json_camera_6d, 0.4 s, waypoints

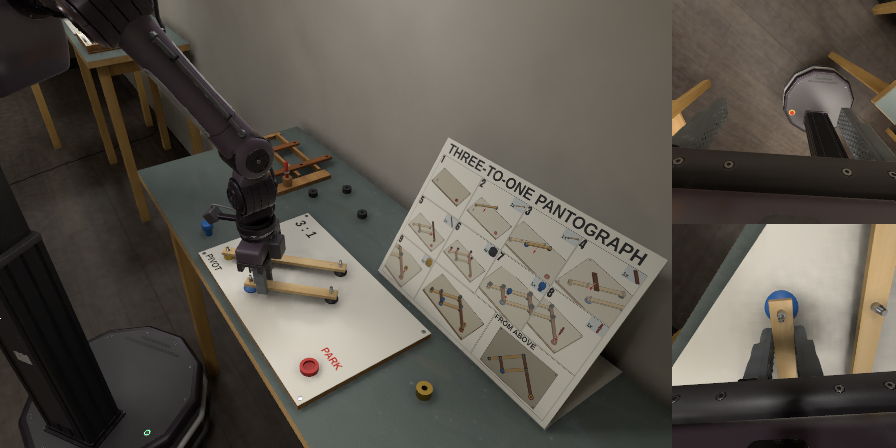R -138 113 979, 2 80 59, 21 -58 78, 19. L -787 -570 1369, 1 80 59, 93 22 -31, 110. Base. Camera 704, -1 -80 -60
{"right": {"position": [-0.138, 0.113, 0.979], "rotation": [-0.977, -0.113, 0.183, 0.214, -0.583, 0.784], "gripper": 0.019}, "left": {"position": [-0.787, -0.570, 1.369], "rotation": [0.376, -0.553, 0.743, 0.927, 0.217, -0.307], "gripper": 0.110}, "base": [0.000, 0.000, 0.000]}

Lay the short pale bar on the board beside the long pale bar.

{"right": {"position": [-0.138, 0.113, 0.979], "rotation": [-0.974, -0.122, 0.191, 0.226, -0.588, 0.777], "gripper": 0.036}, "left": {"position": [-0.787, -0.570, 1.369], "rotation": [0.376, -0.554, 0.743, 0.927, 0.216, -0.308], "gripper": 0.110}, "base": [0.000, 0.000, 0.000]}
